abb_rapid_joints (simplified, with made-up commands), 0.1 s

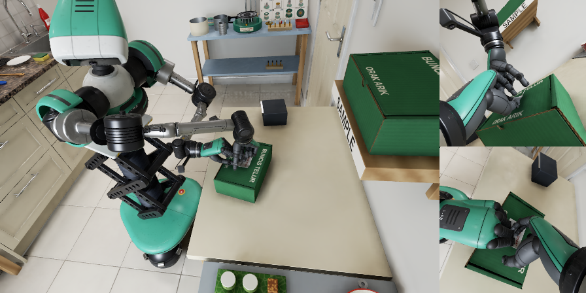R joints 112 9 -118 57 -48 68 131, 572 -7 105, -11 -33 -94, 2 94 -34, 60, tips 15 9 124, 23 86 125, 6 82 125, -10 40 66, -22 39 59. L joints 64 17 -88 102 -33 -100 92, 557 -5 102, 74 21 -64, -62 -16 -77, 3, tips 15 -33 124, 16 -57 124, 6 -45 63, -10 -43 56, -22 -42 51. Torso joints 193. Base. Camera 826 -577 784, -36 63 -69, 91 40 -11
T_ROB_R: MoveAbsJ [112.3,8.6,-117.6,57.2,-48.5,67.6,131.3], v10, fine, tool0;
T_ROB_R: g_MoveTo 60.3;
T_ROB_R: Set_thumb [14.7,8.9,124.5];
T_ROB_R: Set_index [23.4,86.3,125.0];
T_ROB_R: Set_middle [6.3,82.0,124.9];
T_ROB_R: Set_ring [-10.0,40.3,65.8];
T_ROB_R: Set_little [-21.6,38.9,59.5];
T_ROB_L: MoveAbsJ [63.9,16.7,-88.4,101.8,-33.4,-100.4,91.8], v10, fine, tool0;
T_ROB_L: g_MoveTo 2.9;
T_ROB_L: Set_thumb [15.4,-33.2,123.7];
T_ROB_L: Set_index [16.1,-57.1,124.3];
T_ROB_L: Set_middle [6.4,-45.0,63.1];
T_ROB_L: Set_ring [-9.9,-42.9,55.9];
T_ROB_L: Set_little [-21.7,-41.7,50.8];
Set_torso [193.1];
Set_base [0.0,0.0,0.0];

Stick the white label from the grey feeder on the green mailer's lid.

T_ROB_R: MoveAbsJ [111.7,7.9,-118.1,56.3,-48.7,68.0,131.2], v50, fine, tool0;
T_ROB_R: g_MoveTo 70.0;
T_ROB_R: Set_thumb [14.8,8.9,124.5];
T_ROB_R: Set_index [23.4,90.9,125.1];
T_ROB_R: Set_middle [6.3,97.0,126.9];
T_ROB_R: Set_ring [-10.0,40.4,65.0];
T_ROB_R: Set_little [-21.1,39.2,59.5];
T_ROB_L: MoveAbsJ [63.5,16.5,-88.6,102.8,-33.8,-101.5,91.3], v40, fine, tool0;
T_ROB_L: g_MoveTo 0.0;
T_ROB_L: Set_thumb [17.8,-35.9,122.8];
T_ROB_L: Set_index [15.7,-57.3,124.3];
T_ROB_L: Set_middle [6.3,-44.5,63.0];
T_ROB_L: Set_ring [-10.0,-43.2,55.7];
T_ROB_L: Set_little [-21.0,-40.8,51.5];
